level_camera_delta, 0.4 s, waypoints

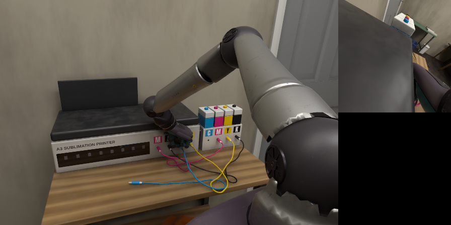R 53 456 811, -4 98 18, 98 0 21, 0, tips 14 36 105, 18 56 109, 6 45 63, -10 43 56, -22 42 51. Base. Camera 1296, 1 35 94, 100 -2 0

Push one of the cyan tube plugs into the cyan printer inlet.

R502501497500498500506t500495502i499504500m500499500r500500500l501499501 B500500501
